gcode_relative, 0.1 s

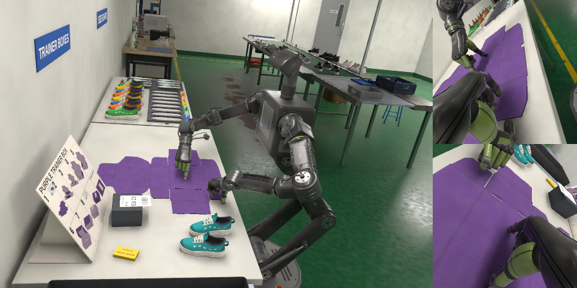R 450 -18 11, 1 2 -100, 11 99 2, 72, tips 15 -13 121, 15 105 124, 6 43 74, -10 40 66, -22 39 59. L 320 183 2, 6 -20 -98, -30 93 -21, 28, tips 16 -17 106, 16 -76 107, 6 -44 75, -10 -40 66, -21 -39 60. Base. Camera 637 1528 839, -19 -90 -39, -98 15 12

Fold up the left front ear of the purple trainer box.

T1 G91 G1 X-0.2 Y0.1 Z-0.7 A0.0 B0.0 C0.0 S57.4
T1 M100 (thumb) -0.5 -3.1 -1.1
T2 G91 G1 X-0.1 Y-2.4 Z0.0 A0.0 B0.0 C0.0 S28.5
T2 M100 (thumb) 0.6 0.9 0.4
